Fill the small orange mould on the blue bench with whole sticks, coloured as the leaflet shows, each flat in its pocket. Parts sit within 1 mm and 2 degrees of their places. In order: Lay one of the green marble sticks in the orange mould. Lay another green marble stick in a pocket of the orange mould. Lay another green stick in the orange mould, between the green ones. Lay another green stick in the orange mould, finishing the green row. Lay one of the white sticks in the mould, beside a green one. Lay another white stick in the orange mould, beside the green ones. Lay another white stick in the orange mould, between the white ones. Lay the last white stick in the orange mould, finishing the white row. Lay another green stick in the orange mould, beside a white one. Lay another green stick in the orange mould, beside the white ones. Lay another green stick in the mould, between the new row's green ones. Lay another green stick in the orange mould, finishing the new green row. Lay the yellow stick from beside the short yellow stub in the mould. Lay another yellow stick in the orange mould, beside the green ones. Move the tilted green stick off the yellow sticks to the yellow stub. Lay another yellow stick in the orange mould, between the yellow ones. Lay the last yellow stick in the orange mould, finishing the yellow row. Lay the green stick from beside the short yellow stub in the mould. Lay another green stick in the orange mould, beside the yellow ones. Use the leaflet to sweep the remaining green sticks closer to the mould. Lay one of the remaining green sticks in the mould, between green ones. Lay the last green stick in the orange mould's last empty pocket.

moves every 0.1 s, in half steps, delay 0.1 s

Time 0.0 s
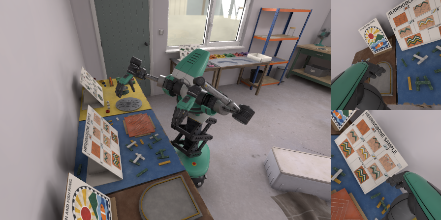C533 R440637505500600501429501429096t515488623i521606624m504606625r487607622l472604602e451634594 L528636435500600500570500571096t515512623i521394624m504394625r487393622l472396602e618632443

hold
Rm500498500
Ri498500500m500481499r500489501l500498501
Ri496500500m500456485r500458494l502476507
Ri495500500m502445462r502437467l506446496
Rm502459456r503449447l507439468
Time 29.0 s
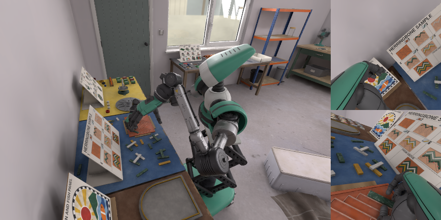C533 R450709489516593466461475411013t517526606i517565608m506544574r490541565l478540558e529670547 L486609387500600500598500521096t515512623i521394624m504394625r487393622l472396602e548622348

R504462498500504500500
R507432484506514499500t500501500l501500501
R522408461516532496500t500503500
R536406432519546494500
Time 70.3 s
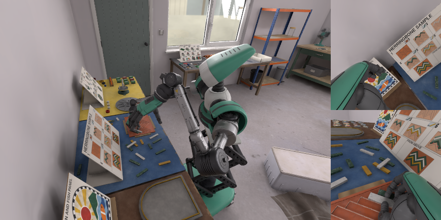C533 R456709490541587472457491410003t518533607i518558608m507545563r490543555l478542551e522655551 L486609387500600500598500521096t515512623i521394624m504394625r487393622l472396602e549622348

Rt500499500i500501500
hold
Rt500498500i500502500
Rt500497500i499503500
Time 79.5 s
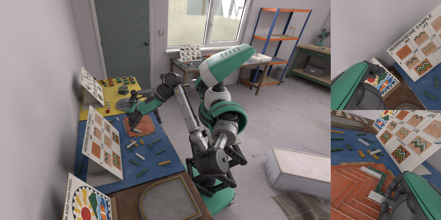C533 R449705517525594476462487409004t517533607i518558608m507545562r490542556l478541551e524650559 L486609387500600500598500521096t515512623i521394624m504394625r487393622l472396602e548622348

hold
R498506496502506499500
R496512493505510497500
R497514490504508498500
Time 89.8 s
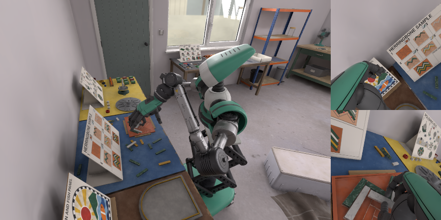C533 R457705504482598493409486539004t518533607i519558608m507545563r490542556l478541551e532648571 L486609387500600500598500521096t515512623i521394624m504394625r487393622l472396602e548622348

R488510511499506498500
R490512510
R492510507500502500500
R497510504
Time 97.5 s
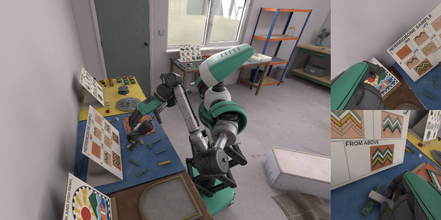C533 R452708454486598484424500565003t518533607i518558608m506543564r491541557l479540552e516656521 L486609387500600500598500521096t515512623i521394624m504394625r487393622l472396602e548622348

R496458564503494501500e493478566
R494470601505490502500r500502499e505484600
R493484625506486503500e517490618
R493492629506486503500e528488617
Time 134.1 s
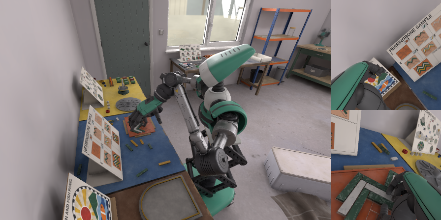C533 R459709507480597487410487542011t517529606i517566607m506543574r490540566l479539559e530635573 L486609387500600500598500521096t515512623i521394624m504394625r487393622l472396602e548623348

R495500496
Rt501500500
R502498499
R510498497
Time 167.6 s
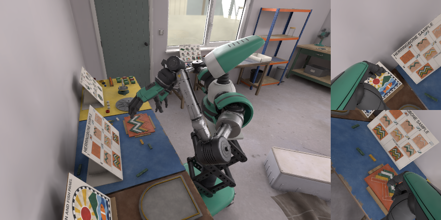C533 R501674517499600501424500435060t515496625i515598626m507544574r490540566l479539559e575616596 L487594387499600501598501521096t515512623i521394624m504394625r487393622l472396602e548610351

R500466500e502468499 L500464500e505464504
R500462500e504468498 L500462500e503464505
R500460500e504464498 L500460500e503460505
R500454500e504460498 L500454500e503454505
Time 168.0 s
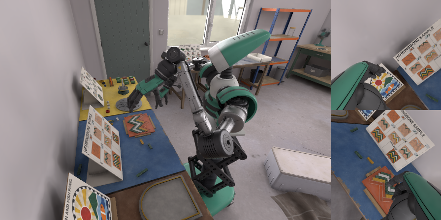C533 R501666517499600501424500435060t515496625i515598626m507544574r490540566l479539559e576610595 L486586387499600501598501520096t515512623i521394624m504394625r487393622l472396602e549603352

R500456500e502460499 L500458500e505456504
R500460500e502464499 L500462500e502460504
R500466500e502470499 L497468499e500466504
R500468500499500498500e502472499 L497468499e500468504
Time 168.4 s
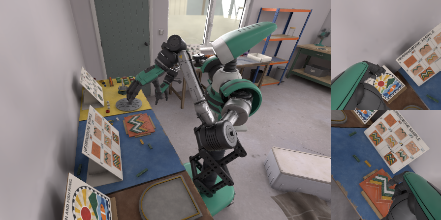C533 R501656517499600501424500435060t515496625i515598626m507544574r490540566l479539559e576600595 L486577387499600501598500521096t515512623i521394624m504394625r487393622l472396602e550593353

R500468500e502472499 L498466501e502466504
R500466500e502472499 L500466500499500498500e502464504
R500470500e501474497 L500470500e502466504
R500478500e501476497 L500478500e508472498
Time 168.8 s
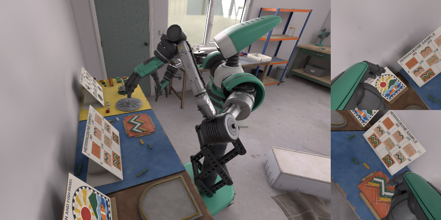C533 R501651517500600500424500435060t515496625i515598626m507544574r490540566l479539559e576596595 L486571387500600501598500521096t515512623i521394624m504394625r487393622l472396602e550588353

L498490501
hold
hold
hold
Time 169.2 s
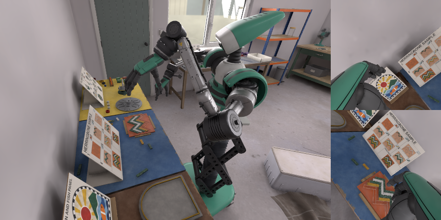C533 R501649517500600500424500435060t515496625i515598626m507544574r490540566l479539559e577593594 L486570387500600500598500521096t515512623i521394624m504394625r487393622l472396602e551584353

hold
hold
B500500505
B500499514
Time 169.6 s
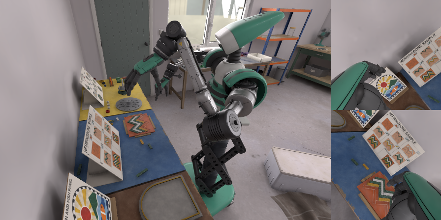C533 R501649517500600500424500435060t515496625i515598626m507544574r490540566l479539559e577593594 L486569387500600500598500521096t515512623i521394624m504394625r487393622l472396602e550584353

B501497525
B502496535
B502496545
B502495554
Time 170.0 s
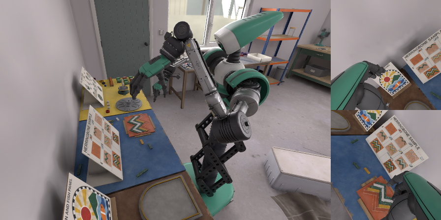C533 R497649511500600500430500429060t515496625i515598626m507544574r490540566l479539559e568593594 L492569380500600500596500528096t515512623i521394624m504394625r487393622l472396602e558584351

B503494563
B503493570
B503493575
B504492580
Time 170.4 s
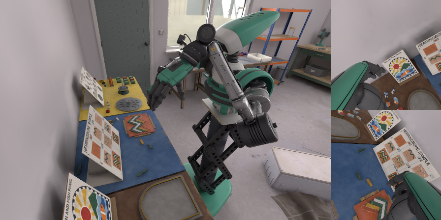C533 R489649494500600500444500417060t515496625i515598626m507544574r490540566l479539559e546593589 L509569365500600501589500546096t515512623i521394624m504394625r487393622l472396602e577584349

B504492583
B504492585
B504492585
B504492584
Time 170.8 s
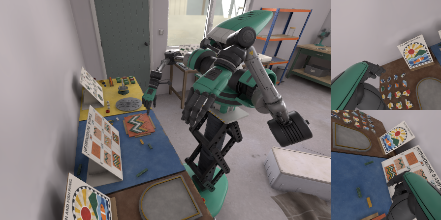C533 R484649471500600500465500406060t515496625i515598626m507544574r490540566l479539559e517593577 L534569350500600500576500565096t515512623i521394624m504394625r487393622l472396602e604584350

B503492581
B503493577
B503493572
B503494565
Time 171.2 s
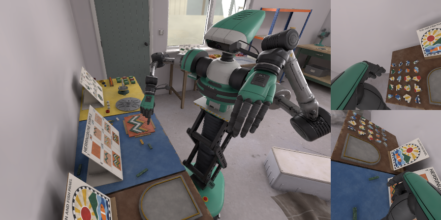C533 R486649446500600500490500401060t515496625i515598626m507544574r490540566l479539559e488593554 L564569342500600500557500582096t515512623i521394624m504394625r487393622l472396602e635584361

B503494557
B503495549
B502496540
B501498529
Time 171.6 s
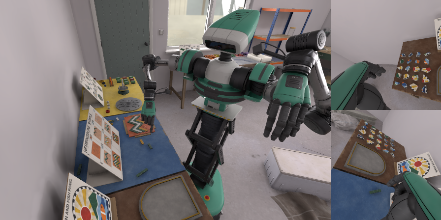C533 R488649433500600500503500400060t515496625i515598626m507544574r490540566l479539559e477593542 L580569340500600500545500589096t515512623i521394624m504394625r487393622l472396602e646584368

B500498518
B500499508
hold
hold
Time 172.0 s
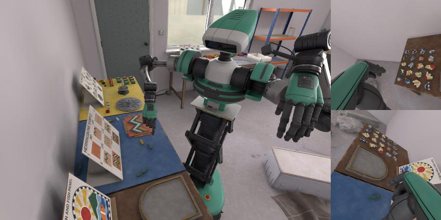C533 R490649429499600500508500400060t515496625i515598626m507544574r490540566l479539559e473593536 L586569340499600500541500591096t515512623i521394624m504394625r487393622l472396602e652584372

hold
hold
hold
R485494515500502500500
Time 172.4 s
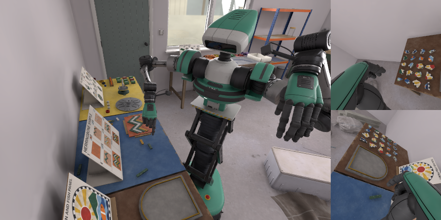C533 R490649429500600500508500400060t515496625i515598626m507544574r490540566l479539559e473593536 L586569340500600500541500591096t515512623i521394624m504394625r487393622l472396602e652584372

R465492533
R438500557500504500500
R421512576500506500500
R410518586500508500500
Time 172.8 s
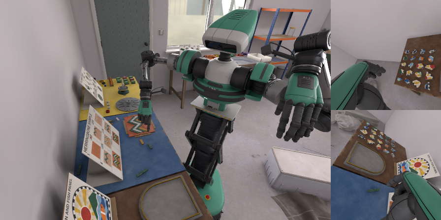C533 R479649440499600500505500400060t515496625i515598626m507544574r490540566l479539559e477583546 L586569340500600500541500591096t515512623i521394624m504394625r487393622l472396602e652584372

R407520585500508500500
R407520585500508500500
R407520585502508499500
R407520585500508500500
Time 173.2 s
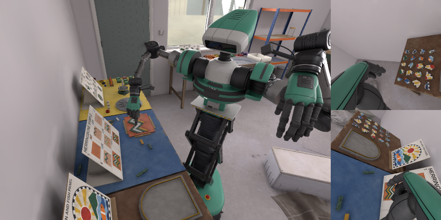C533 R462653455499600500500500400060t515496625i515598626m507544574r490540566l479539559e483573552 L586569340500600500541500591096t515512623i521394624m504394625r487393622l472396602e652584372

R409522584500508500500
R409522584500508500500
R410520586502506499500
R410520586501506502500
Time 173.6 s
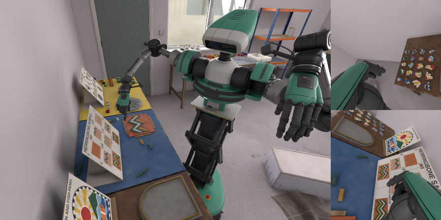C533 R443657472500600500494500400060t515496625i515598626m507544574r490540566l479539559e486571556 L586569340500600500541500591096t515512623i521394624m504394625r487393622l472396602e652584372

R409520584501508502500
R409522584500508500500
R409520584502508499500
R409522584503508501500
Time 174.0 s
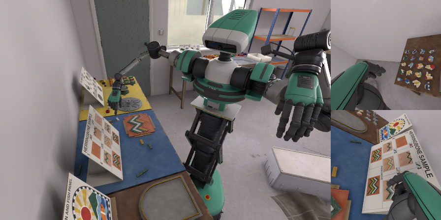C533 R422662492500600500488500401060t515496625i515598626m507544574r490540566l479539559e485576555 L586569340500600500541500591096t515512623i521394624m504394625r487393622l472396602e652584372

R407522585501508502500
R407522585500508500500
R411522583500510500500
R422528577501516502500
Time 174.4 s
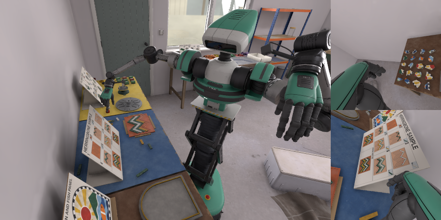C533 R405666507501600499483499401060t515496625i515598626m507544574r490540566l479539559e480582550 L586569340500600500541500591096t515512623i521394624m504394625r487393622l472396602e652584372

R432534572503524501500
R446540559503530501500
R467546543503538501500
R483552532503544501500
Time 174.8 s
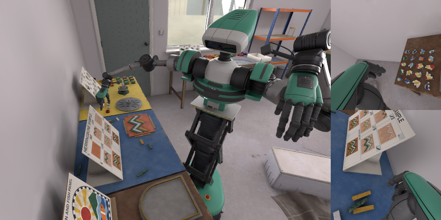C533 R392673520500600499466499406060t515496625i515598626m507544574r490540566l479539559e474593539 L585569340500600500541500591096t515512623i521394624m504394625r487393622l472396602e652584372

R495548523501544502500
R501540513501538502500
R504534507501532502500
R505532502500530500500
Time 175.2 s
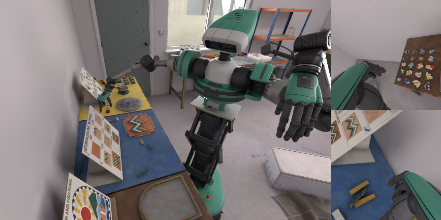C533 R391682525500600500441500419060t515496625i515598626m507544574r490540566l479539559e476595542 L586569340500600500541500591096t515512623i521394624m504394625r487393622l472396602e652584372

R506538503500530500500
R506550503500532500500
R509558504500526500500e510532506
R504550503501516502500e514544504
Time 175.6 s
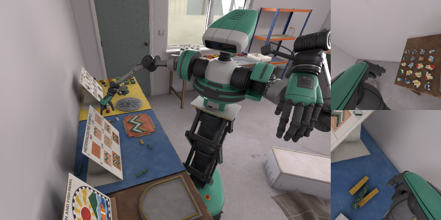C533 R393691525501600500425500434060t515496625i515598626m507544574r490540566l479539559e478596545 L586569340500600500541500591096t515512623i521394624m504394625r487393622l472396602e652584372

R502534504
hold
R499502498
hold
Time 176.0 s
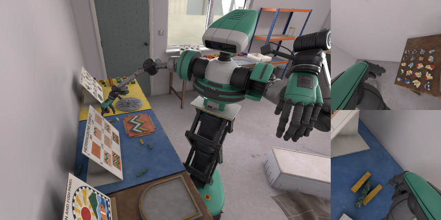C533 R393697525500600500422500437060t515496625i515598626m507544574r490540566l479539559e479602545 L586569340500600500541500591096t515512623i521394624m504394625r487393622l472396602e652584372

hold
R510506481505498504500i500499500
R518514463512496509500t500505501i500495501m500500499r500500499l500500499
R523520455515496510500t500501500i500499500m500500501r500500501l500499500
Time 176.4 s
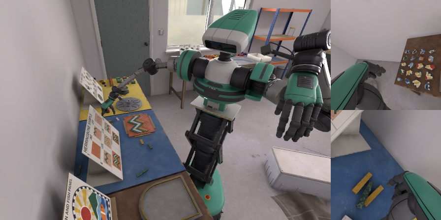C533 R394698523498600502423500436059t515496625i515597626m507544574r490540566l479539559e479602545 L586569340500600500541500591096t515512623i521394624m504394625r487393622l472396602e652584372

R521522459512498509500t500502500i500498500m499500500r501500500e499494503
R513522470507498508500t500505501i500495501m500500498r500500498l500500499
R507524484505498504500t500499499i500501499m500500501r500500501l500501500
R501518493t500502500i500499500m500500501r499500500
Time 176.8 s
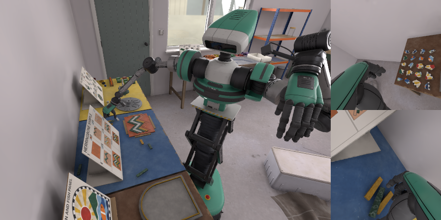C533 R398703516492599510424500435053t515501625i515593626m506544573r490540565l479539559e479600546 L586569340500600500541500591096t515512623i521394624m504394625r487393622l472396602e652584372

R501518497t500505500i500495500m500500498r500500498l500500499
R500512500t500498500i500502500m499500500r500500501l500500501
R500506500m500500501r500500501
R500502500t500495499i500505499
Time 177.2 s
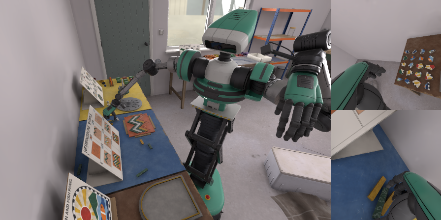C533 R398706516492599511424501435052t515501625i515593626m506544573r490540565l478539559e480603545 L586569340500600500541500591096t515512623i521394624m504394625r487393622l472396602e652584372

hold
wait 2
Rt500503500i500497500
Rt500506500i500494500
Rt500506500
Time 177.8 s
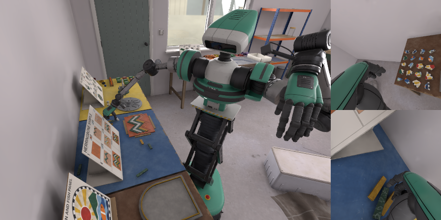C533 R398706516491599511424501435055t515499624i515595625m506544574r490540566l478539560e480604545 L586569340500600500541500591096t515512623i521394624m504394625r487393622l472396602e652584372

Rt500505497i500495497
Rt500506493i500494493
Rt500505500i500496501l501500499
Rt500507503i501493504m500500498r500500498l501500498
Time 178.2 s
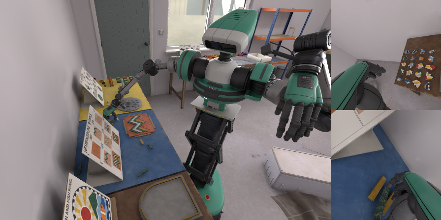C533 R398706516491599511424501435048t515505621i515591621m506544574r490540566l478539560e480604545 L586569340500600500541500591096t515512623i521394624m504394625r487393622l472396602e652584372

Rt500509504i501488505m500500497r500500497l501500497
Rm500500497r500500497
Rt500511500i500489500m500500497r500500497l501500497
Rt501511500m500500497r500500497
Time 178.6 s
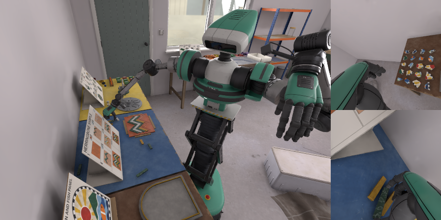C533 R398706516491599511424500435047t515504624i515589626m506544571r490540563l479539557e480604545 L586569340500600500541500591096t515512623i521394624m504394625r487393622l472396602e652584372

Rm500500497l500500498
Rm500500497r500500497l500500498
hold
Rt500511500m500500497r500501497l500501498
hold
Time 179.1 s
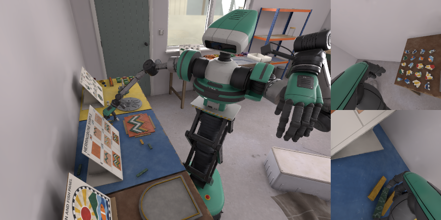C533 R398706516491599511424501435047t515504624i515590625m506544567r490540559l479540554e480604545 L586569340500600500541500591096t515512623i521394624m504394625r487393622l472396602e652584372

Rm500500497r500501498l500501498
R500496500
R500490500
R503482501496496497500i501489500m500501499r500501499l500501499
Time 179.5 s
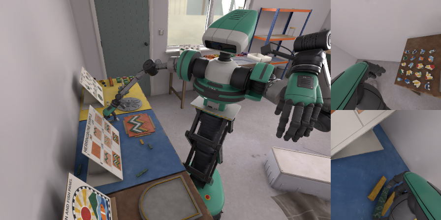C533 R398706516491599511424501435047t515504624i515590625m506544564r490541557l478541552e480603545 L586569340500600500541500591096t515512623i521394624m504394625r487393622l472396602e652584372

R506472499492488493500
R517466493489476488500
R527460487485462485500r499502499e514506517
R540464482486452483500e518516515
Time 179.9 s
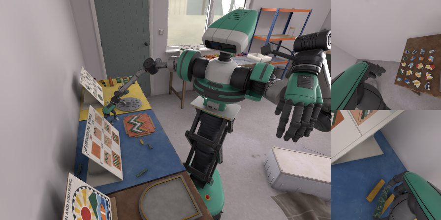C533 R399701515495600506430501428048t515504624i515589625m506545563r490542556l478542551e480601547 L586569340500600500541500591096t515512623i521394624m504394625r487393622l472396602e652584372

R551472481489450483500e515520510
R556480474491448484500
R562486471494448485500
R566492459496448484500
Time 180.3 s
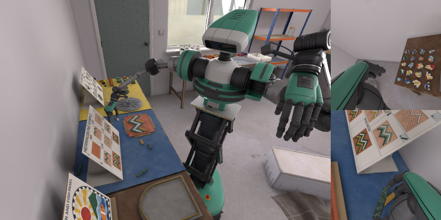C533 R410694509507600497463500407048t515504624i515589625m506545563r490543556l478542551e483604549 L586569340500600500541500591096t515512623i521394624m504394625r487393622l472396602e652584372

R572494444497448481500
R571498429497452479500
R568500420498460480500
R564504408500468479500
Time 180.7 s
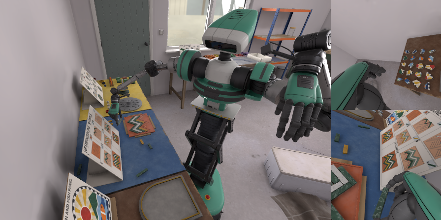C533 R423694500518598499494500400048t515504624i515589625m506545563r490543556l478542551e482607546 L586569340500600500541500591096t515512623i521394624m504394625r487393622l472396602e652584372

R558506406501474481500
R554508402501480481500
R552508403501484481500
R551512401504486482500
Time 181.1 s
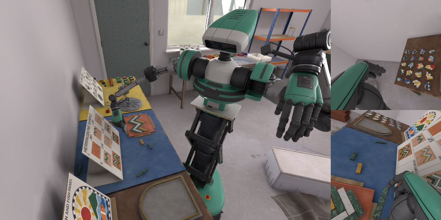C533 R437695478532594505515500401048t515504624i515589625m506545563r490543556l478542551e480617535 L586569340500600500541500591096t515512623i521394624m504394625r487393622l472396602e652584372

R551516401504484482500
R543526412503486485500
R532534434501490490500
R520538462502494495500
